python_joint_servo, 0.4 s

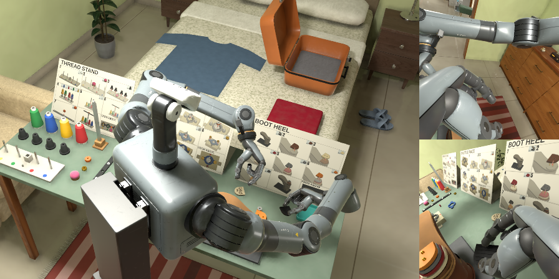R joints 48 27 -37 49 104 -91 -27, 538 -102 193, -76 28 -59, 44 89 -15, 9, tips 14 29 124, 25 64 125, 6 45 63, -14 43 56. L joints 61 62 -75 103 -44 58 167, 376 0 373, -76 -25 -60, -43 88 18, 18, tips 17 -23 123, 26 -70 125, 6 -44 75, -13 -41 67. Torso joints 829. Base. Camera -402 -667 1498, 49 54 -69, 78 -63 6
right.servo_j([0.838, 0.466, -0.639, 0.848, 1.814, -1.584, -0.467])
right.gripper.move(0.009)
right.move_thumb(0.014, 0.029, 0.124)
right.move_index(0.025, 0.064, 0.125)
right.move_middle(0.006, 0.045, 0.063)
right.move_ring(-0.014, 0.043, 0.056)
left.servo_j([1.064, 1.082, -1.315, 1.793, -0.762, 1.005, 2.923])
left.gripper.move(0.018)
left.move_thumb(0.017, -0.023, 0.123)
left.move_index(0.026, -0.070, 0.125)
left.move_middle(0.006, -0.044, 0.075)
left.move_ring(-0.013, -0.041, 0.067)
torso.move(0.829)
base.move(0.000, 0.000, 0.000)

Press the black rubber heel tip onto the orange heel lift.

right.servo_j([0.979, 0.385, -0.738, 0.802, 1.825, -1.752, -0.570])
right.gripper.move(0.000)
right.move_thumb(0.017, 0.036, 0.122)
right.move_index(0.024, 0.057, 0.123)
right.move_middle(0.006, 0.045, 0.064)
right.move_ring(-0.013, 0.042, 0.056)
left.servo_j([1.062, 1.081, -1.316, 1.792, -0.762, 1.004, 2.922])
